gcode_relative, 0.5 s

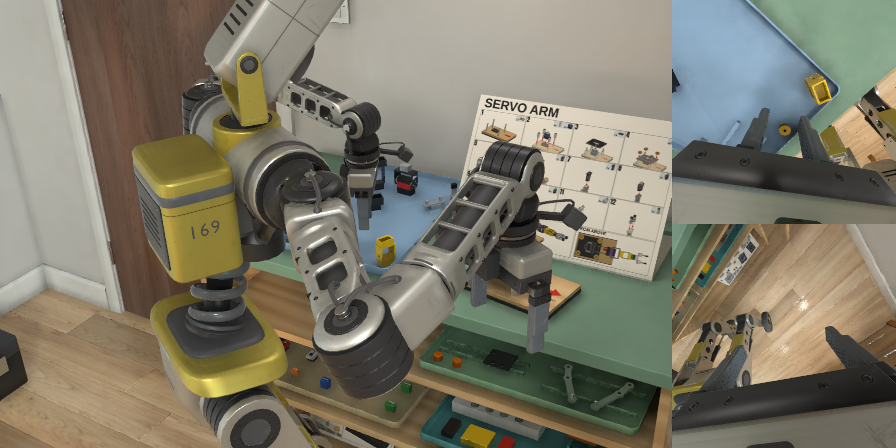R 220 -409 249, 0 0 -100, 0 -100 0, 110. L 342 218 86, 0 0 -100, -55 -83 0, 41. Base. Camera -348 -1146 876, 37 81 -46, 89 -44 -6

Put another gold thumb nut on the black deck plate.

T2 G91 G1 X-23.5 Y7.6 Z-11.4 A-0.1 B-0.2 C19.8 S40.6
